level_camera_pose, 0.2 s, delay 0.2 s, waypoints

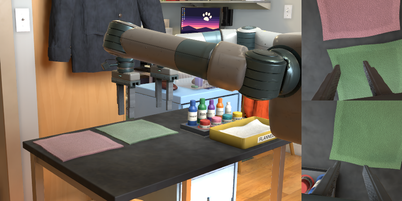R 58 410 1708, 1 100 -1, -62 1 78, 55. L -94 412 1588, 1 100 -1, -62 1 78, 56. Base. Camera 1274, 0 22 98, 100 -1 0
R515602677501600499438501578055 L477603647501600499438501578056 B500500500

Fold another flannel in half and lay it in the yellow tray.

R506616684500600500436499577055 L468617653500600500436500577056 B501500500
